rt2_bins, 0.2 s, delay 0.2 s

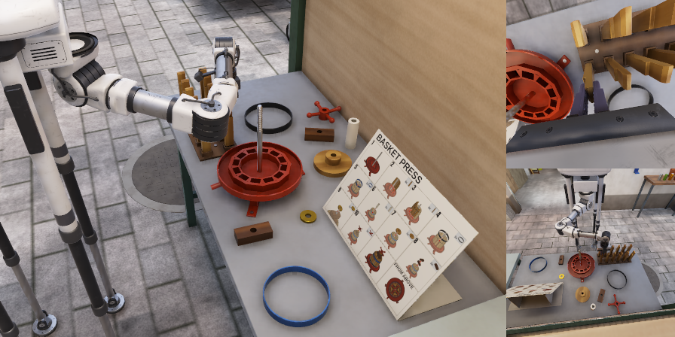R 665 117 910, 0 0 -100, -2 100 0, 11. Base. Camera 292 -1204 1798, 25 72 -64, 94 -34 -1

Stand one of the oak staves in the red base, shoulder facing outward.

0 117 104 145 128 128 128 255 128 128 128
